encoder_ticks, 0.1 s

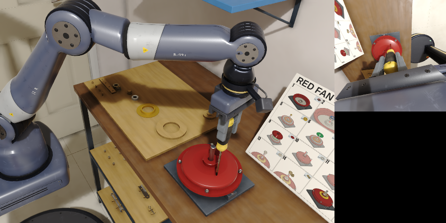R joints 44 46 39 0 95 38, 476 -403 251, 0 1 -100, -99 -14 0, 31. Torso joints 498. Base. Camera 52 -738 715, 46 63 -62, 82 -57 3
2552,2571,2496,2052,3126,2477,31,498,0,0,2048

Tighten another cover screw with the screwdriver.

2545,2586,2467,2051,3142,2222,22,498,0,0,2048
